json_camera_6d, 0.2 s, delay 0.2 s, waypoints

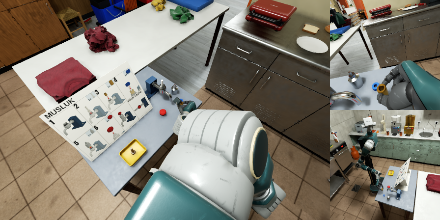R 92 -32 803, -36 -22 91, 88 -40 25, 7, tips 15 32 124, 16 65 126, 6 43 68, -10 40 61, -21 40 55. Base. Head -57 57. Camera 729, 0 -54 -84
{"arm": {"position": [0.092, -0.032, 0.803], "rotation": [-0.303, -0.891, -0.337, 0.883, -0.396, 0.253], "gripper": 0.007, "thumb": [0.015, 0.032, 0.124], "index": [0.016, 0.065, 0.126], "middle": [0.006, 0.043, 0.068], "ring": [-0.010, 0.040, 0.061], "little": [-0.021, 0.040, 0.055]}, "base": [0.000, 0.000, 0.000], "head": [-0.999, 0.998]}

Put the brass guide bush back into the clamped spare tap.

{"arm": {"position": [0.056, -0.102, 0.748], "rotation": [-0.387, -0.843, -0.373, 0.797, -0.509, 0.325], "gripper": 0.000, "thumb": [0.016, 0.044, 0.121], "index": [0.017, 0.053, 0.122], "middle": [0.006, 0.043, 0.066], "ring": [-0.010, 0.041, 0.058], "little": [-0.021, 0.041, 0.052]}, "base": [0.000, 0.000, 0.000], "head": [-0.999, 0.997]}
